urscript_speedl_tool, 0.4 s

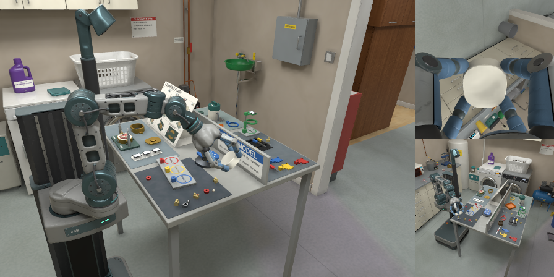R 87 527 926, 71 71 -1, 65 -65 -39, 70, tips 0 -44 157, 44 0 157, 0 45 157, -45 0 157. Base. Camera 1667, 1 44 90, 100 -3 0

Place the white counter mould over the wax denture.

speedl(in_tool([0.000, 0.000, 0.000, 0.00, 0.00, 0.00]), a=5)
rq_move(167)
set_thumb([0.000, 0.000, 0.000])
set_index([0.000, 0.000, 0.000])
set_middle([0.000, 0.000, 0.000])
set_ring([0.000, 0.000, 0.000])
set_base([-0.315, -0.001, 0.013])
